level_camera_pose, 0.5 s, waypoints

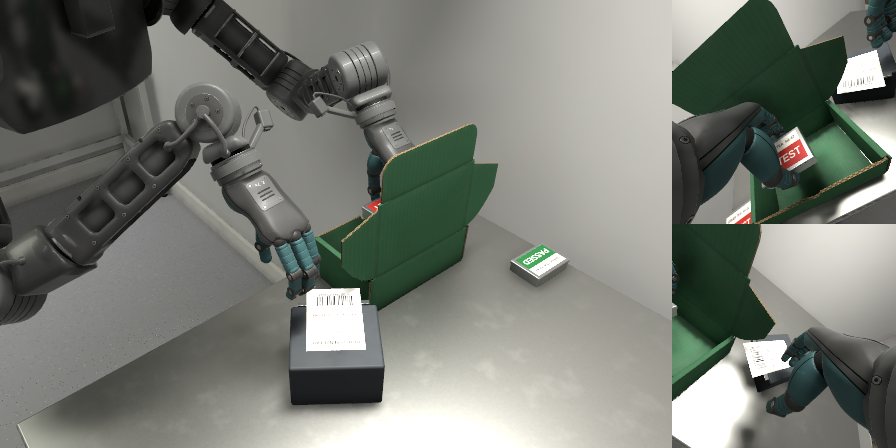R -66 494 564, 0 100 0, 73 0 -69, 65, tips 15 7 125, 21 87 126, 4 87 125, -12 87 122. L 90 518 736, 0 100 -1, -64 1 77, 52, tips 15 -13 125, 21 -80 125, 4 -80 125, -12 -80 122. Camera 630, 0 60 80, 100 0 0
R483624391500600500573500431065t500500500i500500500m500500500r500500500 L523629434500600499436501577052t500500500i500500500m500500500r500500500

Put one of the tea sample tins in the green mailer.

L512630426500600499437501578037t500482498i500511499m500504499r499503499
